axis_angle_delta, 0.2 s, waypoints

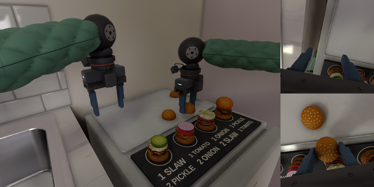R 697 -172 67, 0 0 -100, 27 -96 0, 54. L 715 119 136, 0 0 -100, 18 -98 0, 69. Base. Camera 304 190 337, 85 -37 -37, -41 -91 -5

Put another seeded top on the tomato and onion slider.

right position: -3.9 3.7 2.1; rotation: 0.00 0.01 1.00 7.5; gripper: 5.3
left position: 0.0 0.0 0.0; rotation: -0.89 0.46 0.03 0.1
base: 0.0 0.0 0.0
